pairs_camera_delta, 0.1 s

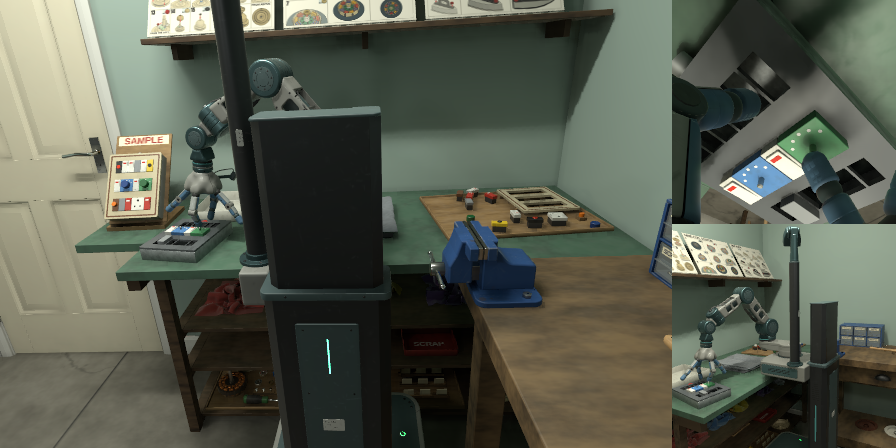R -417 -16 1344, -8 92 38, -22 35 -91, 51, tips 0 -36 157, 123 0 139, 0 33 155, -123 0 139. Base. Camera 539, -6 -93 -37

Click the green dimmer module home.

position x=+0 y=+1 z=+2 rotation rx=+0.9 ry=+0.5 rz=-0.3 grip=+25 thumb thumb_x=+0 thumb_y=-11 thumb_z=+0 index index_x=+0 index_y=+0 index_z=+0 middle middle_x=+0 middle_y=+20 middle_z=+4 ring ring_x=+1 ring_y=+0 ring_z=+0 | base forward=+0 left=+0 turn_left=+0.0
